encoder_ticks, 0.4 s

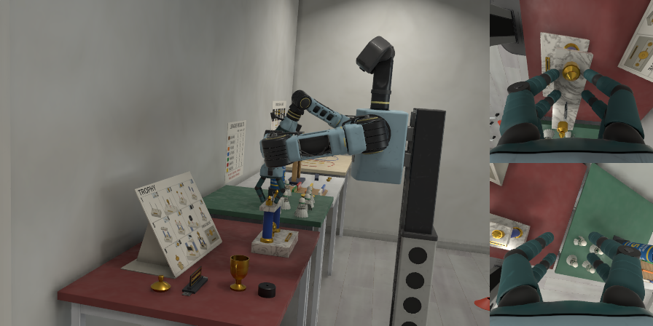R joints 49 76 -28 126 73 -99 107, 455 -345 364, 41 -11 -91, 33 -91 25, 48, tips 19 -32 131, 19 32 131, -19 33 131, -19 -33 131. L joints 76 10 -85 92 -104 93 89, 414 -40 198, 0 0 -100, 99 14 0, 34, tips 18 25 131, 19 -25 131, -19 -24 131, -19 24 131. Torso joints 730. Base. Camera 57 1757 587, 25 -96 -14, -96 -26 6
2605,2918,1725,3478,2884,926,3264,48,19,-32,131,19,32,131,-19,33,131,-19,-33,131,2907,2164,1079,3096,863,3104,3061,34,18,25,131,19,-25,131,-19,-24,131,-19,24,131,730,0,0,2048

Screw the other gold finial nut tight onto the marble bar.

2605,2918,1725,3477,2884,925,3264,49,19,-33,131,19,32,131,-19,33,131,-19,-33,131,2868,2177,1126,3082,823,3131,3693,34,18,25,131,19,-25,131,-19,-24,131,-19,24,131,730,0,0,2048
